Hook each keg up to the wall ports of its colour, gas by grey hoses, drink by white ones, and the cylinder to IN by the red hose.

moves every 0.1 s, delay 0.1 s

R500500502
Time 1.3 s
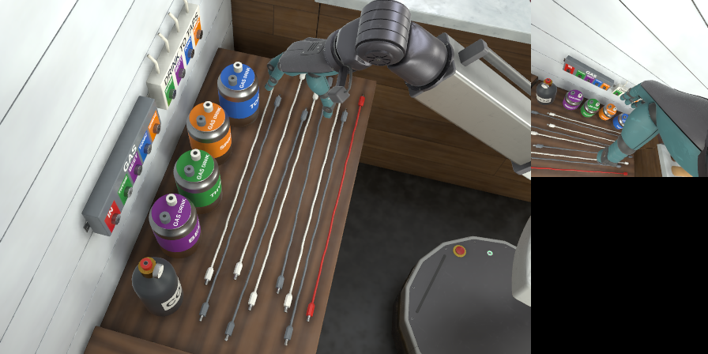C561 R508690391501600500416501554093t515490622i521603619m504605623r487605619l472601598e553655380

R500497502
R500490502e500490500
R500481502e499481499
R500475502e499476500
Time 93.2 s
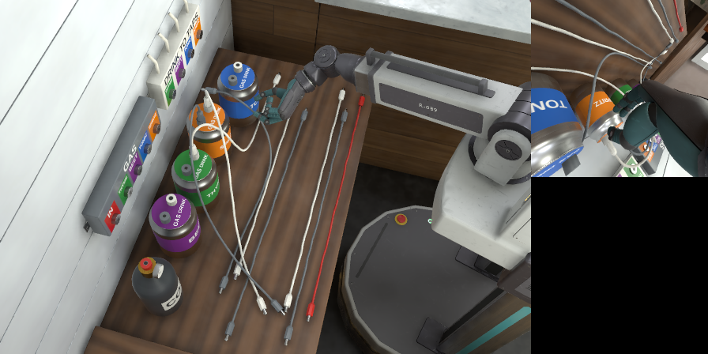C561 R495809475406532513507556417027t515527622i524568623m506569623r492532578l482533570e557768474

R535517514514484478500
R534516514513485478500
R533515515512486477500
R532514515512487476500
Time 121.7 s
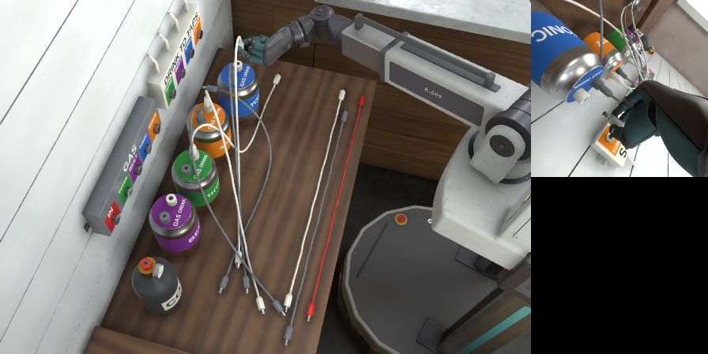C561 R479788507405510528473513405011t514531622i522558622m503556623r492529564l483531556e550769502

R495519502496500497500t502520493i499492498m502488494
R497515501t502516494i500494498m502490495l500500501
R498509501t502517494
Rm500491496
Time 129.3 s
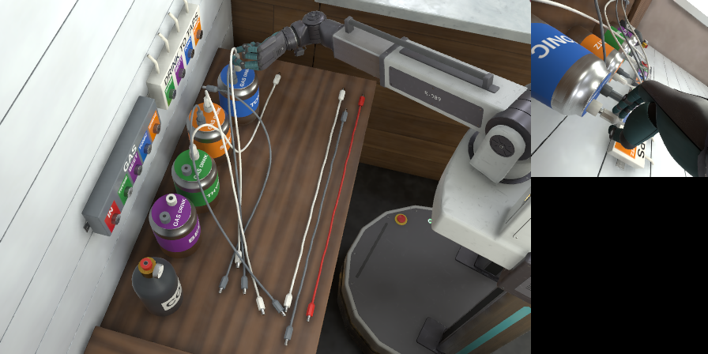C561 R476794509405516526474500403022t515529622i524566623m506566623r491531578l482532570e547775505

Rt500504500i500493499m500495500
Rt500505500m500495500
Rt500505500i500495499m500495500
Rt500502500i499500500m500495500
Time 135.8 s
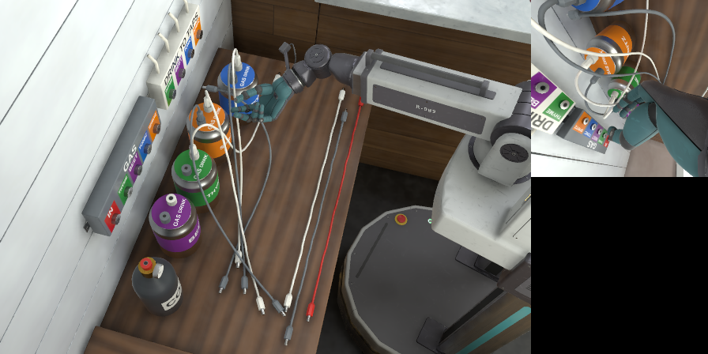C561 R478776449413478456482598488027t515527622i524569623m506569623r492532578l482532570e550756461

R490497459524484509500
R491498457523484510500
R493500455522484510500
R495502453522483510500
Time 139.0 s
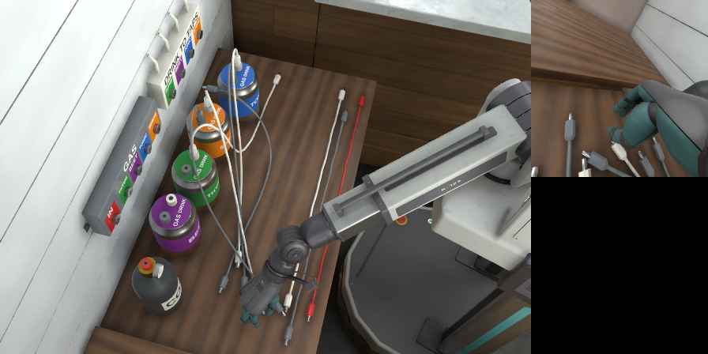C561 R492836337505599484420494440027t515527622i524569623m506569623r492532578l482532570e531780373

R500500501 B500499500
B498490500
B496476500
B494465500
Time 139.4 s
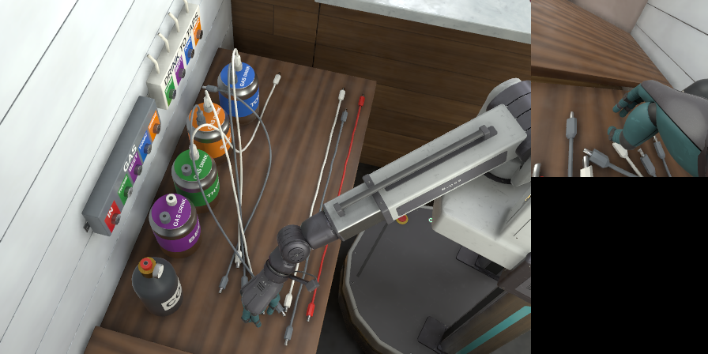C561 R495837339506599484420495440027t515527622i524569623m506569623r492532578l482532570e534780377

B494464499
B496474499
B499488500
hold
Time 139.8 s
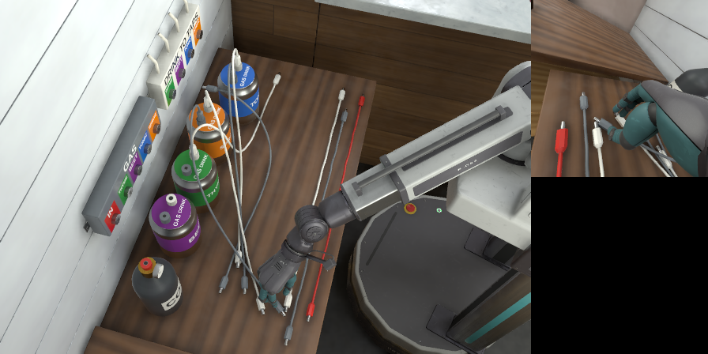C561 R503836349505598483420494440027t515527622i524569623m506569623r492532578l482532570e541780385

hold
hold
hold
hold
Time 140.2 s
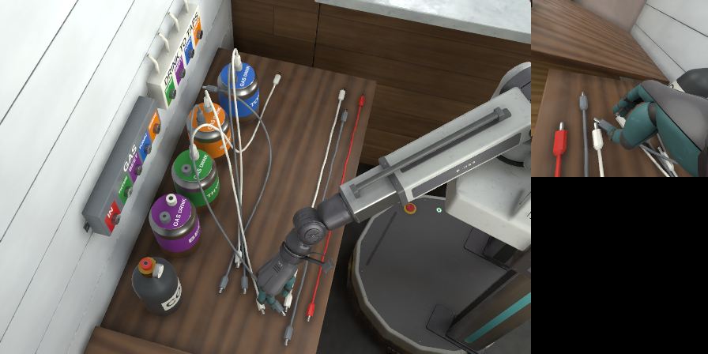C561 R502837348505598483420494440027t515527622i524569623m506569623r492532578l482532570e541780385

hold
hold
R498504503t500502500i500497500m500498500
R496510504t500505499i500495499
R494516505500501500500t501513496i499492498m500494498r500499496l501500498
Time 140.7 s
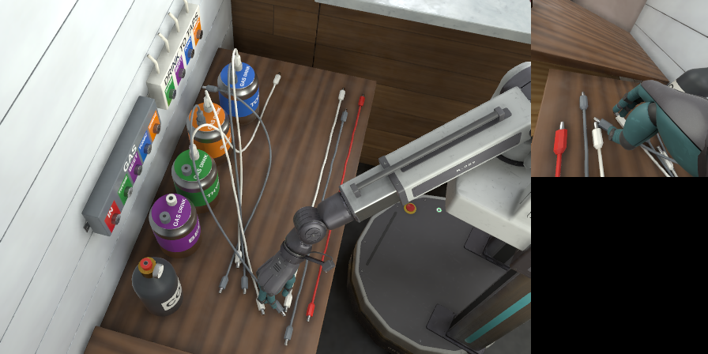C561 R502838349505598483420494440025t515528622i524567623m506568623r492532578l482532570e540782386

R493520506t500501500i500499500m500499500r499500500l500500501
R495519505499501500500t500497501i500503500l500500501
R497515503r500500501
R499511502i500502500
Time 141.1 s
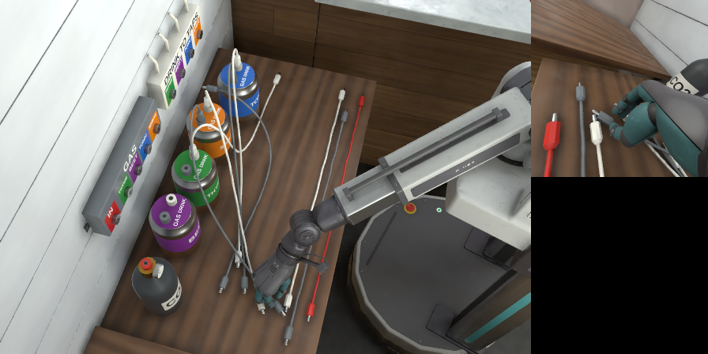C561 R500846350505598483419494441020t515531621i524565623m506566623r491531578l482532570e538789387

R499506502
R500502501
hold
Rt499499501
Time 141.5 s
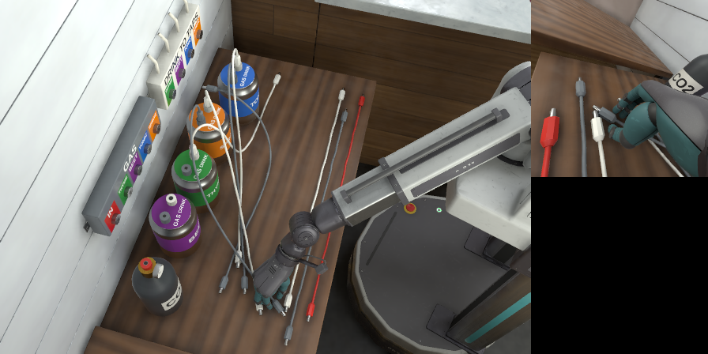C561 R500848351505598483419494441021t516530621i524566623m506566623r492531578l482532570e538790387

hold
Rt499496501i500502500m500502500
R500500501t499493501i500504500m500504500
R500499501t499492501m500504500
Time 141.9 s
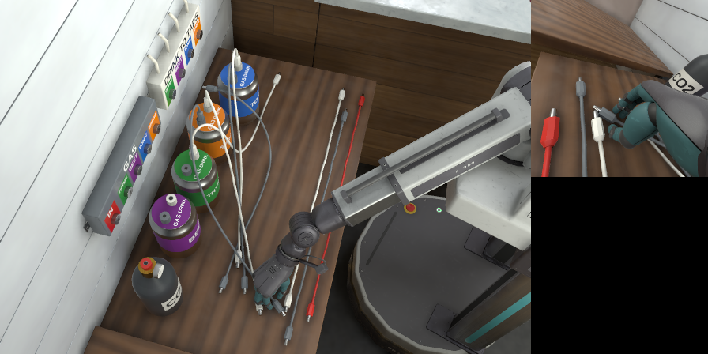C561 R500848351505598483419494441024t515529622i524568623m506568623r492531578l482532570e538790387

Rt499491501
R500499501t499492500
R501499499
R503499496t500496500
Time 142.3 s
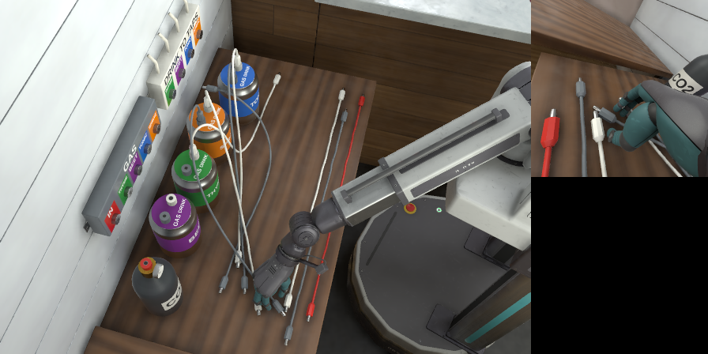C561 R500847350505598483419494441034t514521622i524570623m506570623r492531578l482532570e538789386

R505500495t500499500
R505500495t501503500
R504500495t501504500
R503500496t501504500
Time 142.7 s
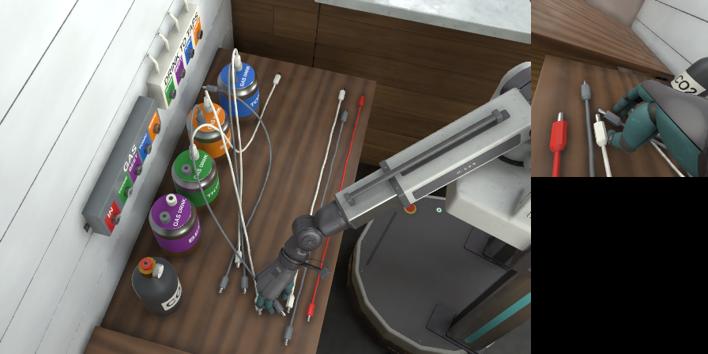C561 R502847348505598483419494441033t514522622i524570623m506570623r492531578l482532570e540789384

R502499497t501503500
R502499498t501502500
hold
Rt500499500
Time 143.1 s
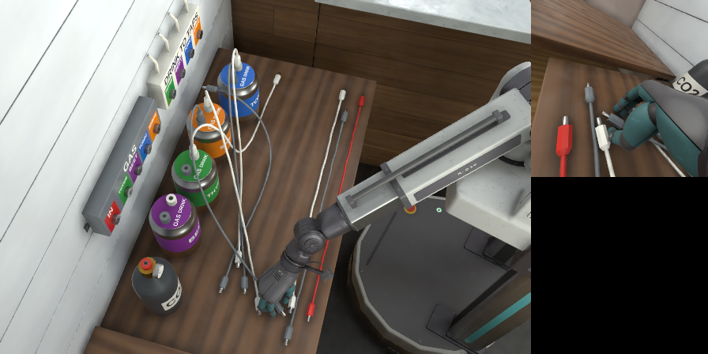C561 R503847346505598483419494441030t515525622i524570623m506570623r492531578l482532570e541789383

Rt500499500
hold
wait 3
R500499502
hold
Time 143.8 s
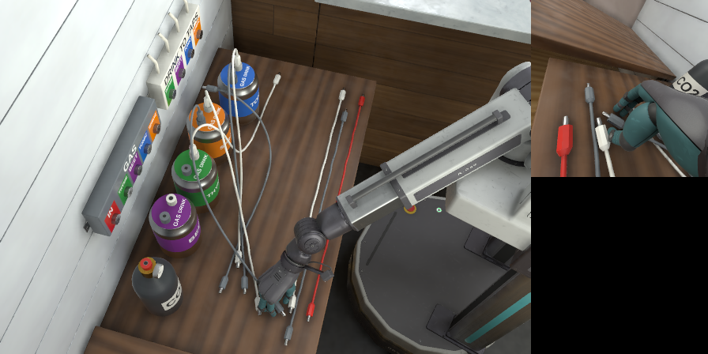C561 R503847347505598483419494441031t515525622i524570623m506570623r492531578l482532570e541789383

hold
hold
R499501502500501500500t500503500i500497500m500497500
R499502502t500504500i500496500m500495500
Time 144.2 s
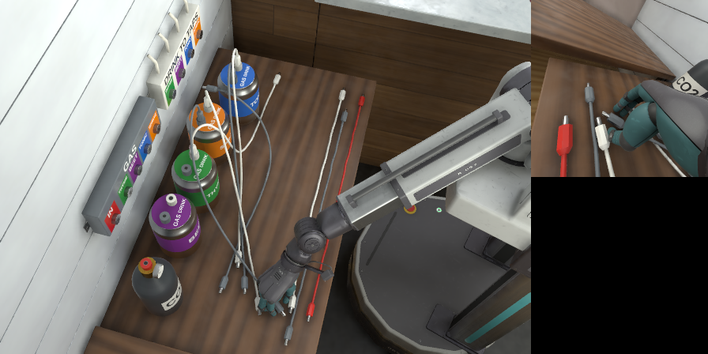C561 R503847347505598483419494442030t515525622i524570623m506570623r492531578l482532570e541789383

R500502501500501500500t500504500i500496500
Rt500504500i500495500m500495500
Rt500504500i500495500m500495500
Rt500504500i500495499m500495500
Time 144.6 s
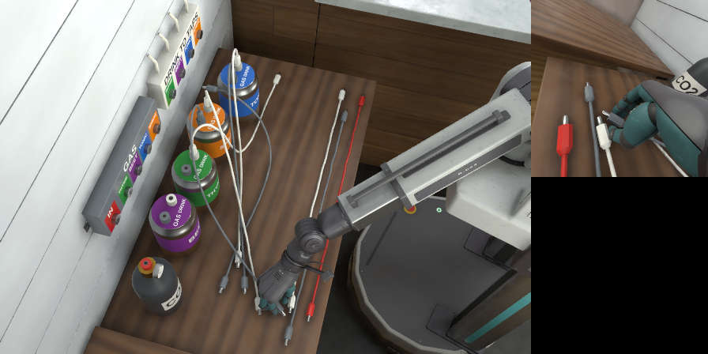C561 R503848347505598483418494442020t515529622i524564623m506564623r492531578l482532570e541789383

Rt500504500i500495499m500495500
Rt500504500m500495500
Rt500499500i500499500m500497500
Rt500504499i500502500m500498499
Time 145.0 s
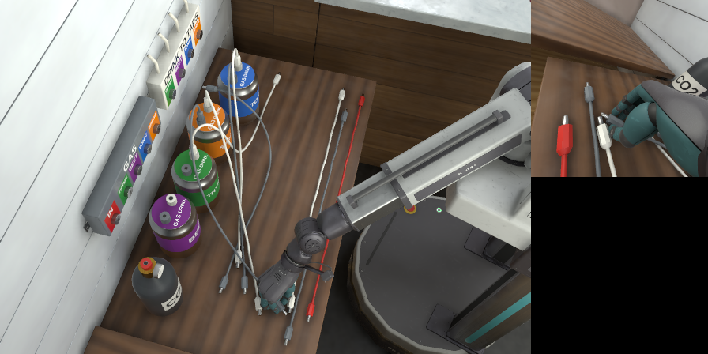C561 R503848347505598483418494442015t515530622i524560622m506559623r492531578l482532570e541789383

Rt501513496i499498499m500494497r500499497l501500498
Rt502521492i499493498m499491495r500499496l502499496
Rt502522491i498491498m499489495r500499496
Rm499488495r500499496l502499496
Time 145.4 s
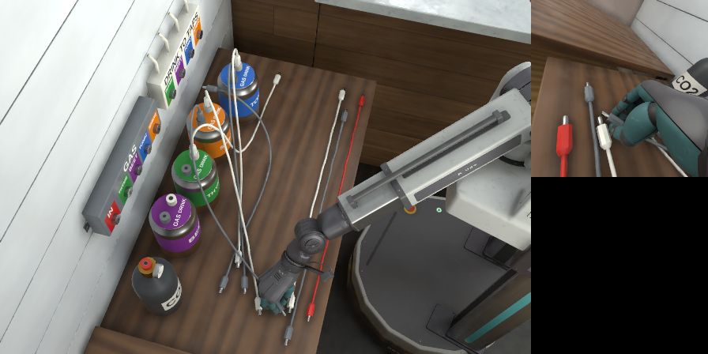C561 R503848347505598483418494442012t516533621i523561622m506559623r492530575l483531567e541790383

Ri498491497r500499496l501499496
R500498502r500499496l501499496
R500492502500500501500r500499496l501499496
R499481502498501501500t501518493i499492498m499489495r500499496l501500497
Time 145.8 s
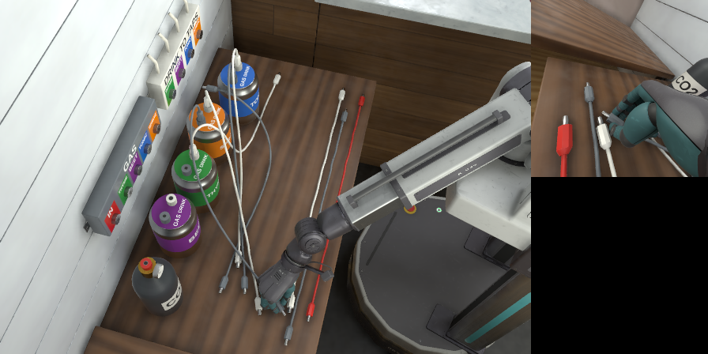C561 R503846347504598483419493442012t516533621i523561622m506559623r492529571l484530562e542789383

R498465505496504500500t500513496i500494499m499491496r500499496l501500497
R494456511495509496500r500499496
R488458520493516490500t500514495r500499496
R482463527492521486500t501517493i499493498m500490495r500500496l500501499
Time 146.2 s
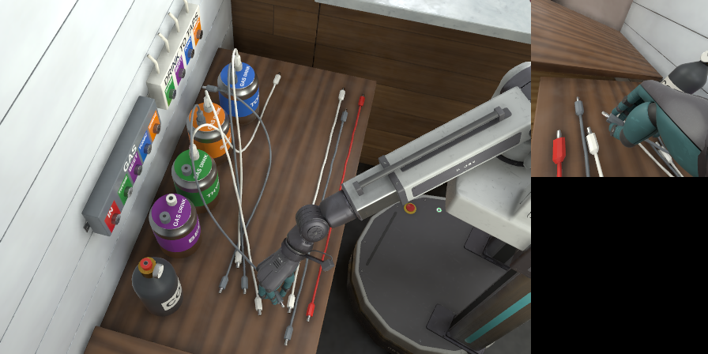C561 R500830351507597475411495454012t515533622i523560622m506559623r492528567l484530559e541776388

R479464533492523484500t501520492i499492498m500489495
R479464534492524485500i499491497m500488494
R478463535493525486500r500500497l500501500
R478464536493525486500
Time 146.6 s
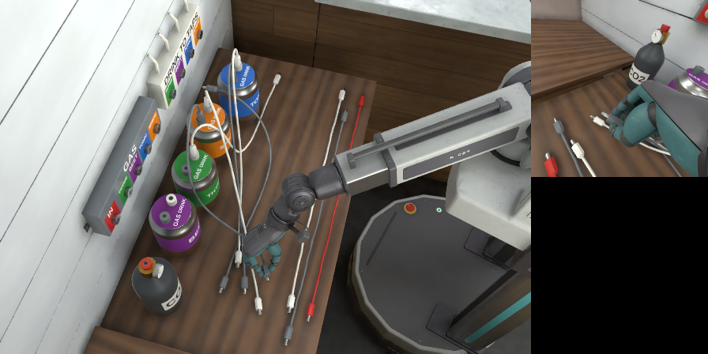C561 R492815364517590459402513487012t515533622i524560622m507559623r492528565l483531557e534762398

R478466536494525487500
R478468536495525487500
R478469536495526488500
R479471536496527488500
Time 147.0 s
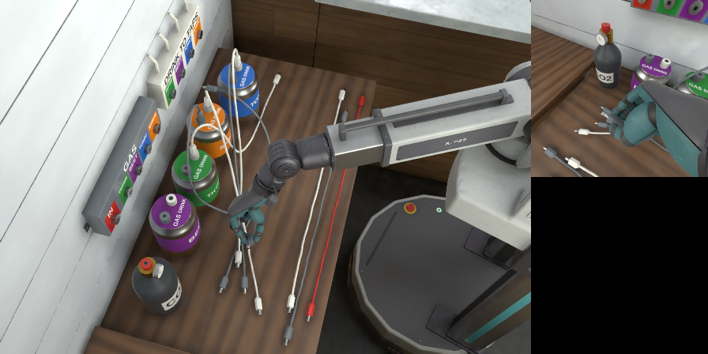C561 R483800379515583446408531522012t515533622i524559622m507559623r492528564l483531557e526749407

R479472536496527489500
R479474536496527489500
R479475535497527490500
R478476536498527490500
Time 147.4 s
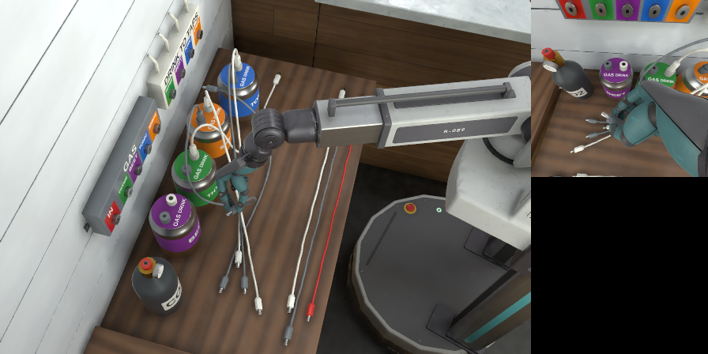C561 R474789393504577437429547553012t515533622i524559622m507559623r492528564l483531557e518738415

R479479535498527491500t502520492i498493498r499501499
R479480535498527491500
R479481535498528491500
R479483536499528492500
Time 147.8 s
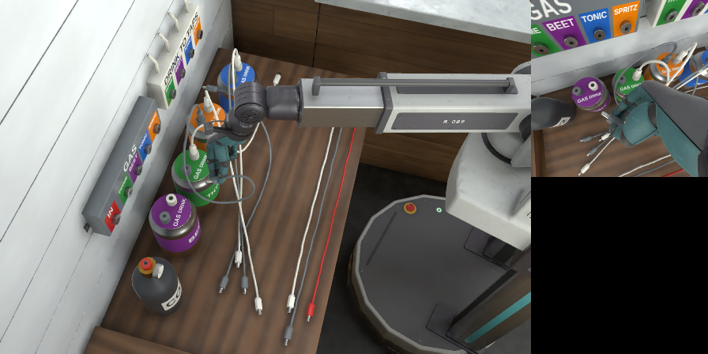C561 R464780408489576436463557573012t515533622i523560622m507559623r492529564l483531557e508729422

R479485535500528492500
R479486535501528492500
R480488533501527493500
R482490529501524494500
